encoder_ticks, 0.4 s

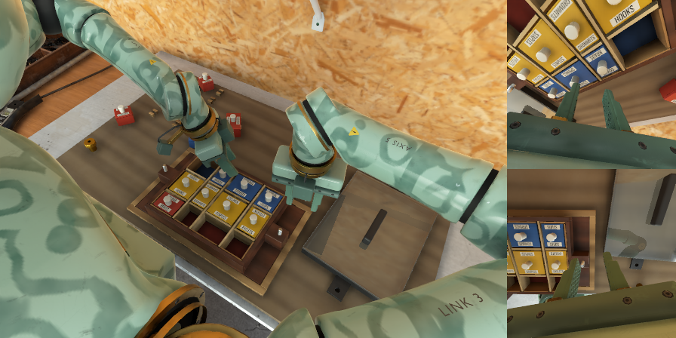R joints 112 47 -101 126 -122 98 35, 437 -174 145, 7 1 -100, 24 -97 1, 36. L joints 111 25 -110 118 88 -66 70, 464 13 106, 24 -29 -93, 76 66 0, 36. Torso joints 221. Base. Camera 114 -270 639, 53 34 -78, 54 -84 0
3322,2580,899,3479,665,3163,2448,36,3316,2328,793,3396,3053,1295,2844,36,221,0,0,2048

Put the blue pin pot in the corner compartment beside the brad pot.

3289,2383,914,3358,647,3097,2395,36,3348,2510,758,3419,3180,1281,2591,36,222,0,0,2048
